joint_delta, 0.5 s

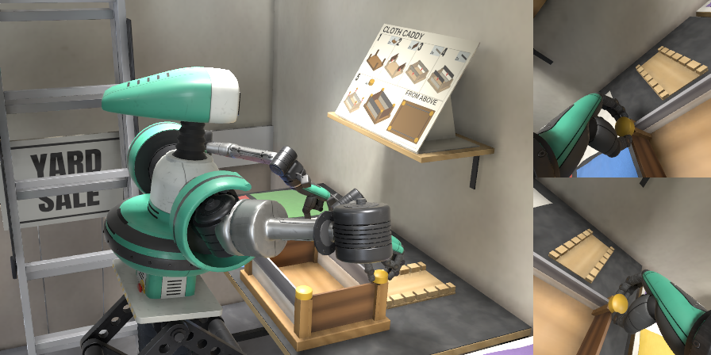R joints 124 60 -123 132 -124 65 -98, 452 -165 947, 0 0 -100, 100 -1 0, 29, tips 15 25 124, 24 69 125, 6 69 125, -10 42 56, -22 42 51. L joints 77 62 -74 131 47 -81 69, 457 156 943, 1 0 -100, -100 1 -1, 28, tips 14 -25 124, 24 -67 125, 7 -68 124, -10 -43 56, -22 -42 51. Torso joints 244. Base. Camera -332 -1276 1660, 38 86 -34, 92 -40 2

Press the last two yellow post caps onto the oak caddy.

R500498500497502499499485t505538484i497478493m499481492r500500500l500500500 L488498489493489509501485t506462484i497519494m499518493r500500500l501501501 B500500500
